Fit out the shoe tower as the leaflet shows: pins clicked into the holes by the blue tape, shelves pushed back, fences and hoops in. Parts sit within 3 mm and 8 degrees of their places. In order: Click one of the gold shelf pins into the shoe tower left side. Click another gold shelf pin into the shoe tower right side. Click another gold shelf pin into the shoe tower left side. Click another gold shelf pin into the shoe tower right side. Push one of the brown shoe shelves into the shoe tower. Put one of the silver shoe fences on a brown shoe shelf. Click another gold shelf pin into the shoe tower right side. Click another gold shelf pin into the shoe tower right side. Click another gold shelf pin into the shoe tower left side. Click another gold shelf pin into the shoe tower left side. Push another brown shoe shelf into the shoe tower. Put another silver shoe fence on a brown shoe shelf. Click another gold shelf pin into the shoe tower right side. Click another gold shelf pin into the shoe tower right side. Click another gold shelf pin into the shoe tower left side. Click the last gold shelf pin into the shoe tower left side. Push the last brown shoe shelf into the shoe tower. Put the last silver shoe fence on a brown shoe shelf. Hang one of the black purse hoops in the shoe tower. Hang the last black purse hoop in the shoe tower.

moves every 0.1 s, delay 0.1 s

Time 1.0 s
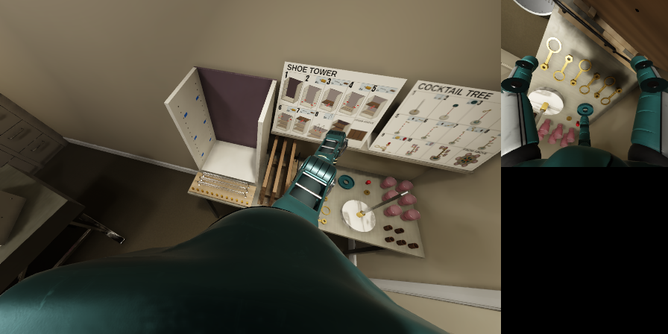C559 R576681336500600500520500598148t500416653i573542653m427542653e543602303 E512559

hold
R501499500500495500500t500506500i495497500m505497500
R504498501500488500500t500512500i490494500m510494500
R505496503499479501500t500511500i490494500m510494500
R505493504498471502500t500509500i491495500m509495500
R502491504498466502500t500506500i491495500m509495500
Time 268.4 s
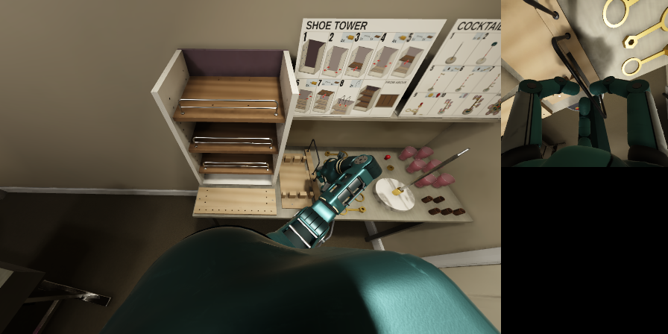C556 R580665336500600500548500413017t500483636i515508637m485509636e539621279 E477556

Rt500503500i495497499m504497500
Rt500504500i495497500m504497500
Rt500504500i500500501m505497500
Rt500504500i501500499
Rt500505500m505497499
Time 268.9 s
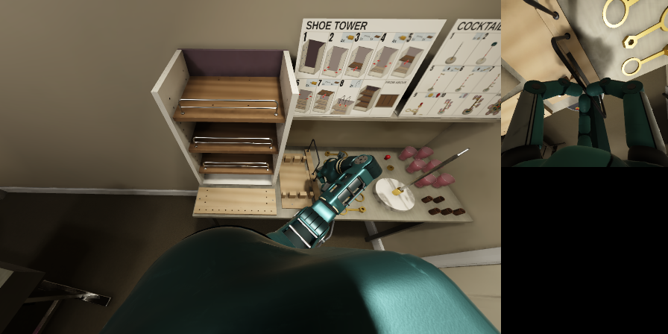C556 R580665336500600500548500413008t500488637i511507638m490506637e539621280 E477556

Rt500505500m505497499
Rt500505500m505497499
Rt500501499i497498498m503498498
Rt500504496i493496495m506496494
Rt500506493i489494492m510494490
Ri489494492
R500499500t500506496i489494493m510494492
R500492500t500505497i491495495m507496494
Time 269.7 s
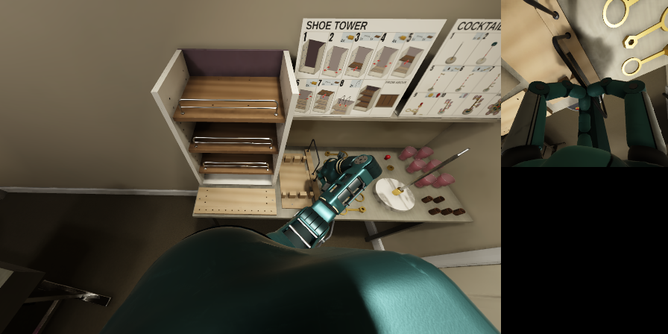C556 R580665336500600500548500412001t500493635i512507636m494503636e539621279 E477556

R500485500t500502499i495497497m504498497
R500480500i495497498m504498497
R500476500500501500500
R499467502499502501500
R499458505498504501500
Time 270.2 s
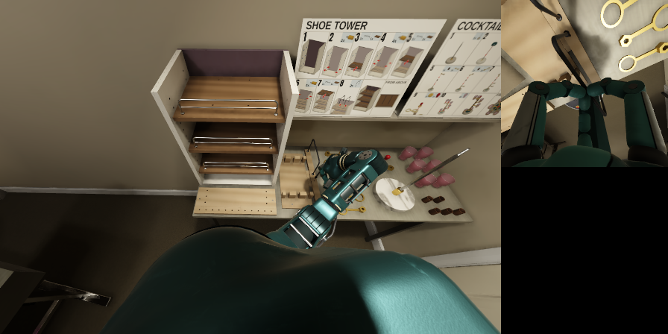C556 R580657336500600500548500412002t500493636i511507636m494504636e540620280 E477556

R499447509496507501500
R498441513495510501500
R496439517495513502500
R496439520495515502500
R494440522496515502500
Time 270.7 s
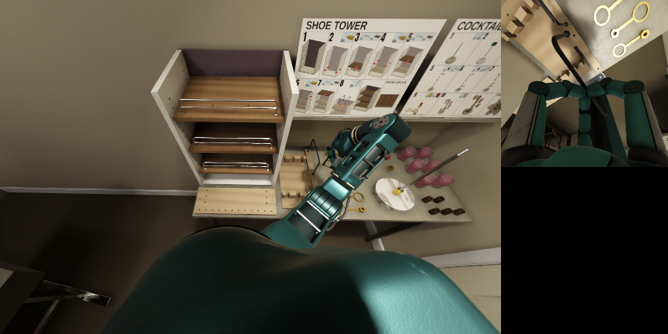C556 R579629341497600493534495406002t500493636i511507636m494504636e546606291 E477556

R492440523497515501500
R490441523497515501500
R489441522497515500500
R486441520497514500500
R483441517497513499500
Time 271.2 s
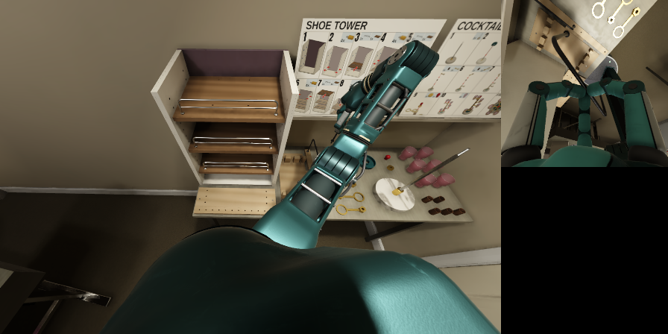C556 R575597353492599488506488401002t500493636i511507636m494504637e547579304 E477556

R480441515497511499500
R477442513497509498500
R473443510497506497500
R469445508497503496500
R464447507498500495500
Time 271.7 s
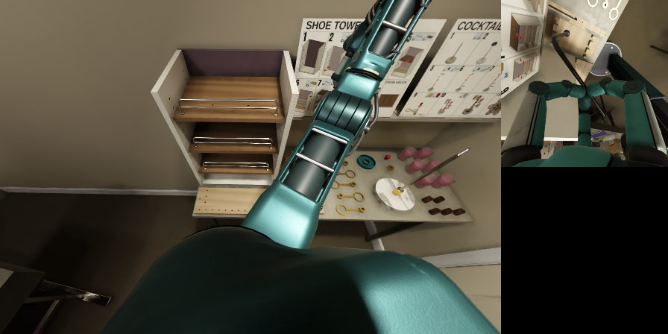C556 R561562362492598483486482403002t500493636i511507636m494504637e536543313 E477556

R460449505498498494500
R456453504499496494500
R453457503500494495500
R449462503500493495500
R446467504501492495500
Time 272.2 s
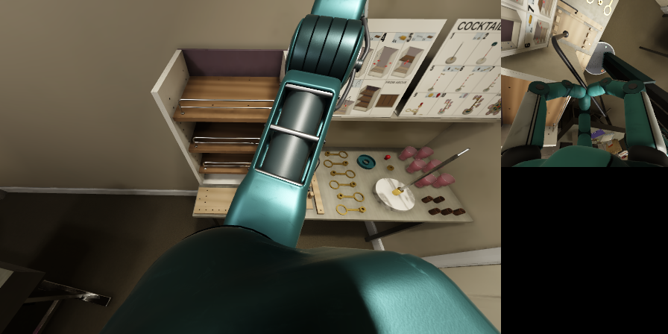C556 R541538364502598481490481402002t500493636i511507637m494504637e521524314 E477556

R442474507502490496500
R440482511503488497500
R440491516504486499500
R441499520505486502500
R442506523506485504500
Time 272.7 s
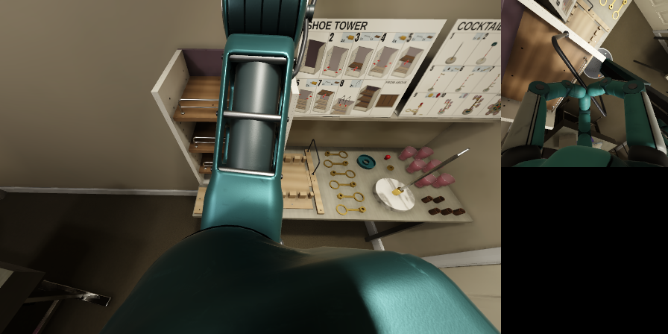C556 R507526371513598488511486402002t500493636i511507637m494504637e497512312 E477556

R444510523506485505500
R445516524505486505500
R447521524505486506500
R451527523504487506500
R459531521502489505500
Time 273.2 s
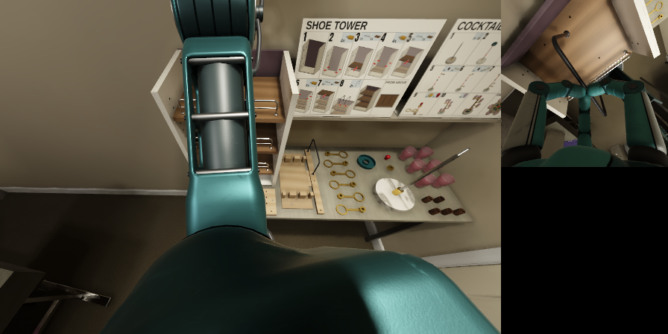C556 R479533382506600499536497407002t500493636i511507637m494504637e486515314 E477556

R471532515500492504500
R483531509499495503500
R493526505500497502500
R498519502
R501510500
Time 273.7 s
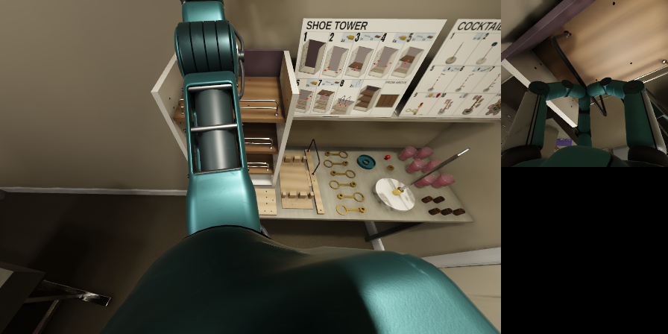C556 R465550389500600500549500413002t500493636i511507637m494504637e481531321 E477556

hold
hold
hold
hold
hold
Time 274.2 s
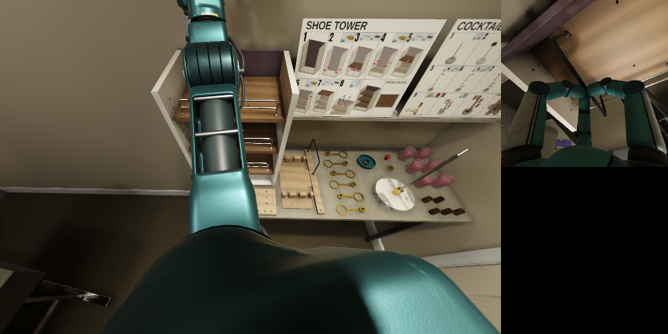C556 R465552389500600501549501413002t500493636i511507637m494504637e481536323 E477556

R499501500499500499500
R499503500497500499500
R499504500497500499500
R500504500
R500505500
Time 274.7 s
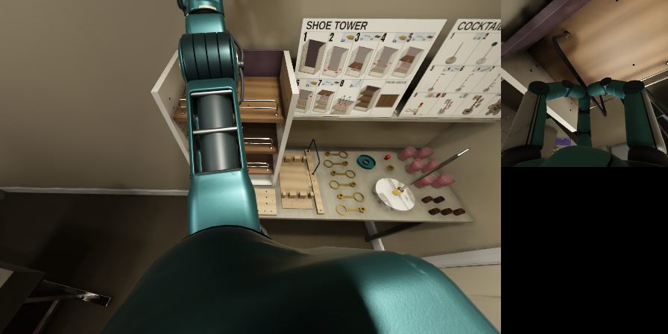C556 R465554389501600497549497413002t500493636i511507637m494504637e481532322 E477556

R500506500
R499505500
R499505500
R500505499
R500504499
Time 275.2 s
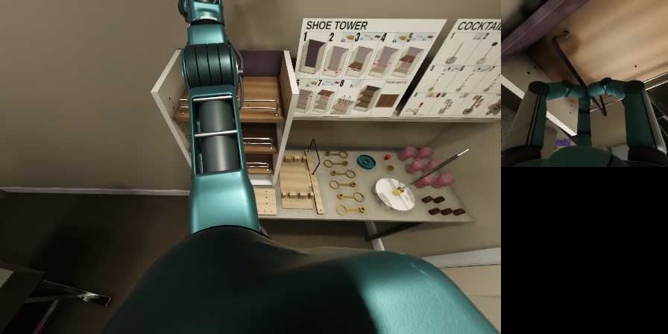C556 R465557390501600497549497413002t500493636i511507637m494504637e480537323 E477556

R500505499
R500505499
R500505499
R500503500
hold
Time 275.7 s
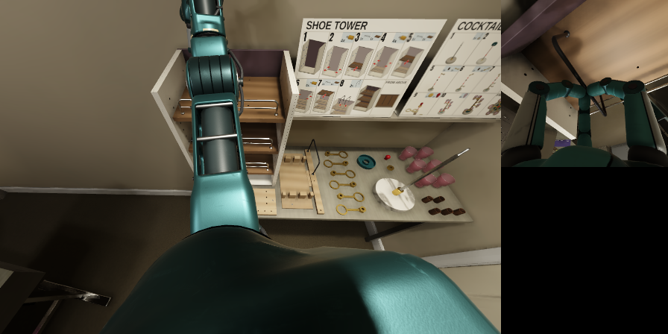C556 R465560389501600497549497413002t500493636i511507637m494504637e480542324 E477556

R500501499
hold
hold
R500500500
hold
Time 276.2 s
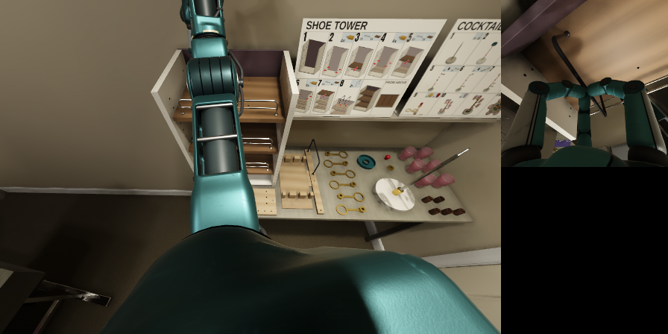C556 R465560389501600497549497413002t500493636i511507636m494504636e480542324 E477556

hold
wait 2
R500500499t500501499i497498497m502499497
Rt500494500i501501499m496502499
Rt500488502i506503500m490506500
R500500499t500487502i507504500m489506500
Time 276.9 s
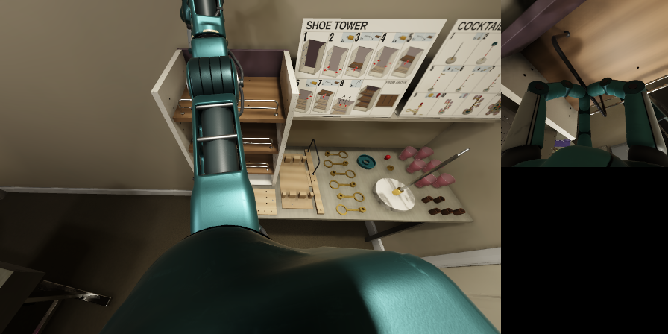C556 R465560389501600497549497413003t500492635i512507636m493504636e480542324 E477556

Rt500491501i506504501m491505501
R500500500
Rt500499499i501501500
hold
hold
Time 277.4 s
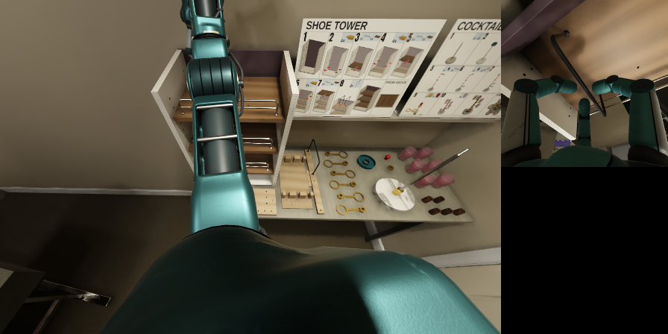C556 R465560389501600497549497413026t500478637i519511636m482511636e480543324 E477556

hold
R500495500
R500488500
R500483500
R501481499
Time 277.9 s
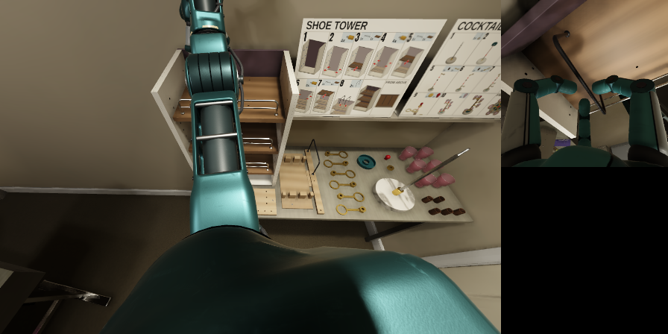C556 R465558389501600497549497413026t500479636i519511636m481511637e480539323 E477556

R508482499501502501500
R519484498502504501500
R533487497505505502500
R544491495507506502500
R552494492509505501500
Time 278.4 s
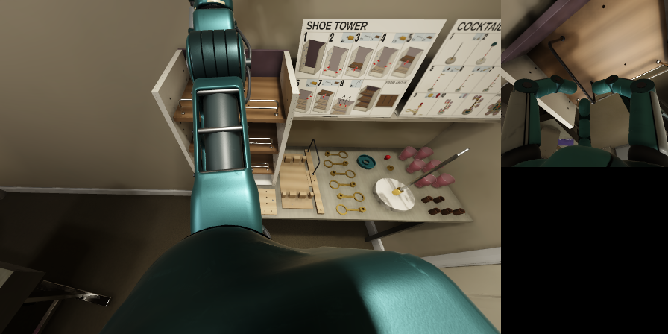C556 R473548389500600501544501410026t500479636i519511636m481511637e485534323 E477556

R559496489511503500500
R562499487513501498500
R563502486514499495500
R563506486514497492500
R562510486513495490500
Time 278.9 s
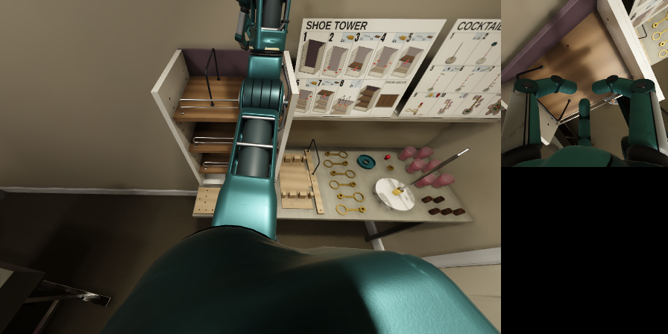C556 R504547383502597524541521411026t500479636i519511636m481511637e506554326 E477556

R560516485511494488500
R557522483509493487500
R552530483507493486500
R547539484505492485500
R541546485502492484500
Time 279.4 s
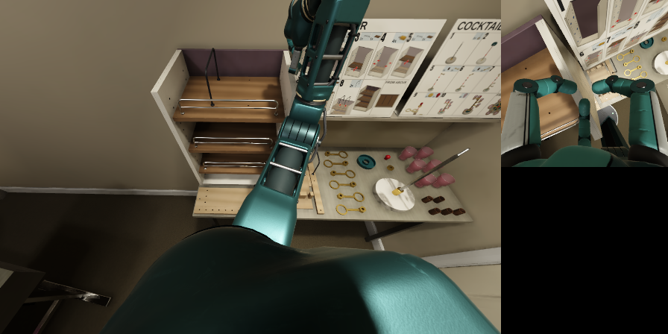C556 R536557375519588545556528422026t500479636i519511636m481511637e527574318 E477556

R536550486499492484500
R531553488497492483500
R528556489496492483500
R525558490494491482500
R523560491492491482500
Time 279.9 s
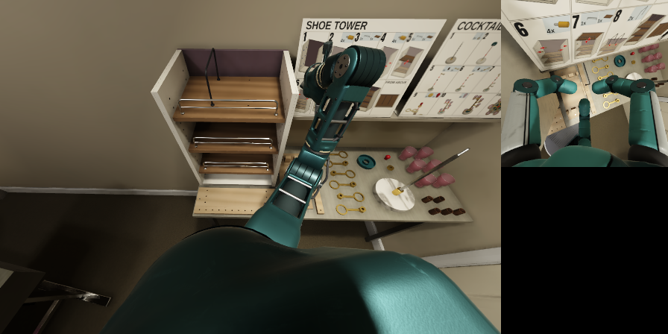C556 R556584368537579548573507432026t500479636i519511636m481511637e533600305 E477556

R520561493491492482500
R519561494490492481500
R518561495489492482500
R517562497489493483500
R516561500489495484500
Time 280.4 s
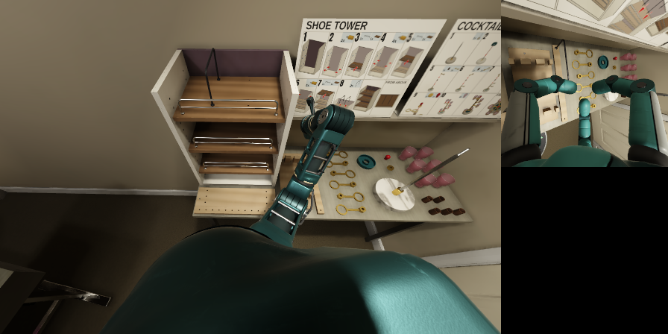C556 R568618364556571543579470447026t500479636i519511636m481511637e526620293 E477556

R515558505489499487500
R515551512492504492500
R513540520496510497500
R511528527502518503500
R509519535509526510500
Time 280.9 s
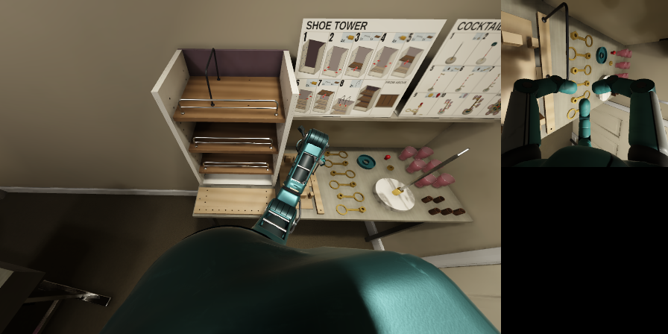C556 R577647368570566529570447452026t500479636i519511636m481511637e520625290 E477556

R506512537513528513500
R503508533515526512500
R501508524514520510500
R500510515510512507500
R500512508506506504500
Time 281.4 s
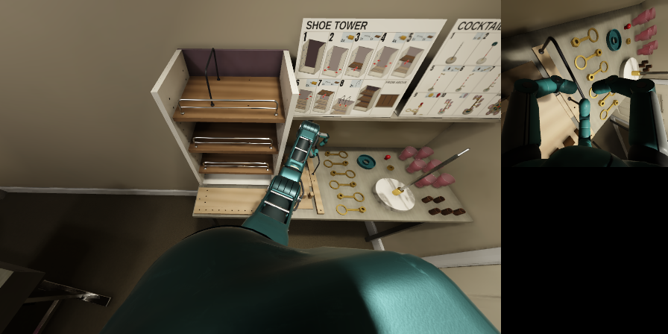C556 R580656383566574512548471417026t500479636i519511636m481511637e522612302 E477556

R500516503
R502517501
R506515501
R507510502
R504505501
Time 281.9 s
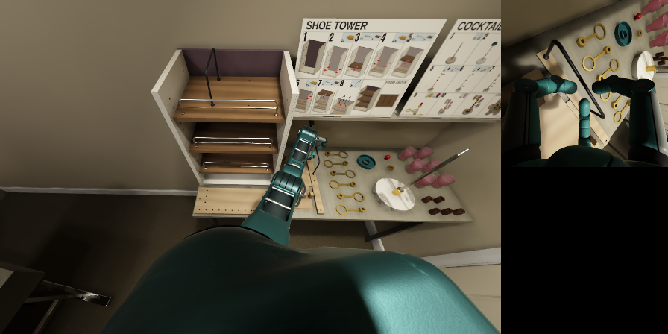C556 R581664385564576512544477413026t500479636i519511636m481511637e523609304 E477556

hold
hold
Rt500503500i498499500m502499500
Rt500505500i496498500m504497500
Rt500505500
Rt500504500i496498500m504497500
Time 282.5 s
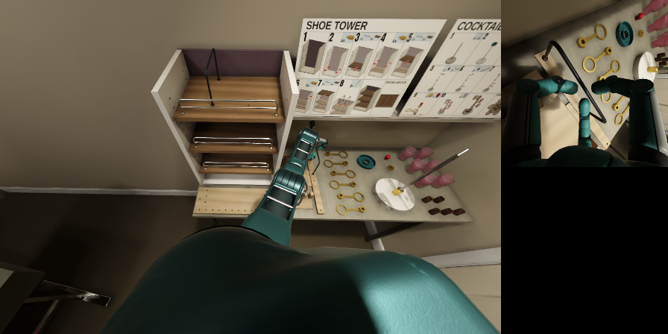C556 R582665386564576512544477413022t500481636i517510636m483510637e524608305 E477556

Rt500504500i496498500m504497500
Rt500504500i496498500m504497500
Rt500504500i496498500m505497500
Rt500504500i496498500m505497500
Rt500504500i500500501m505497500
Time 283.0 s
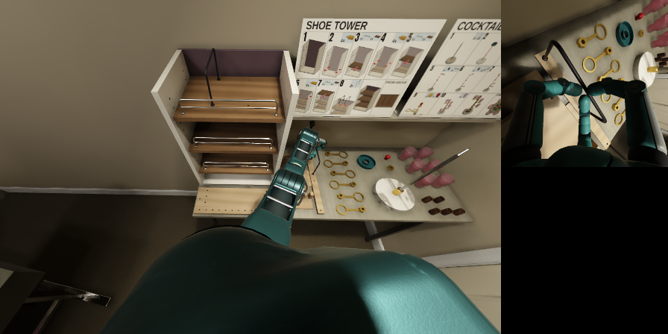C556 R582665386564576512544477413008t500488636i512507637m490506637e524608305 E477556

Rt500504500m505497499
Rt500505500i500500499m505497499
Rt500501500i498499499m501499499
Rt500502497i494496496m505497496
Rm505497495
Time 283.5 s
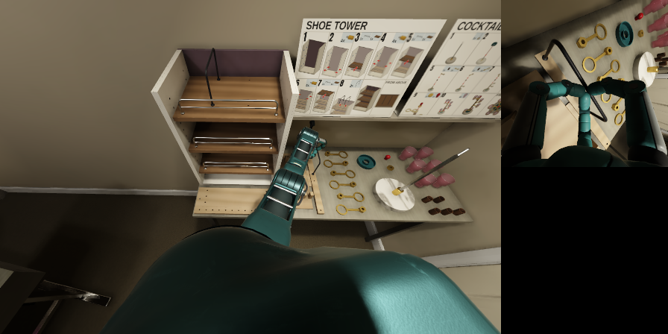C556 R582665386564576512544477413004t500492637i512507637m493504638e524608305 E477556

R500499500t500504497i493496496m506497496
R500493500m506497496
R500486500t500505497i492496495m507496495
R500482498m507496494
R500482495t500506496i491495494m508495494
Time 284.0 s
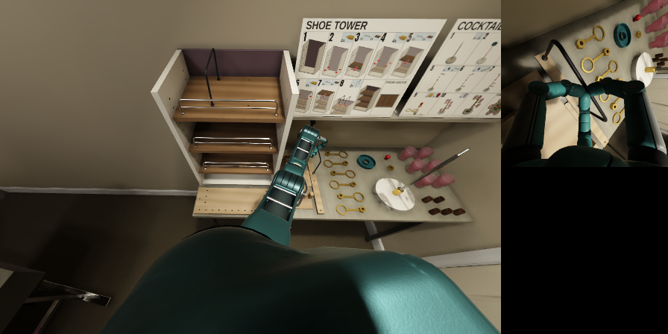C556 R582662386564576512544477413003t500491637i512507637m494504637e524609304 E477556

R500484489i490494493m509495493
R499487483499500499500t500507495m509495492
R500490472494498496500i489494493m510494492
R500491462489495493500t500508494i489493492m510494491
R499489456487494492500i488493491m511494490
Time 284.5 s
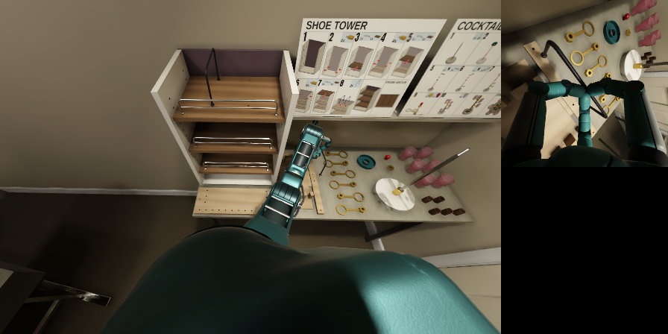C556 R582654375566574510546471416002t500491637i511507637m494504637e522616298 E477556

R498484456488495492500
R497474461492499493500
R496463468497502496500
R494451477503505499500
R493442483507508500500
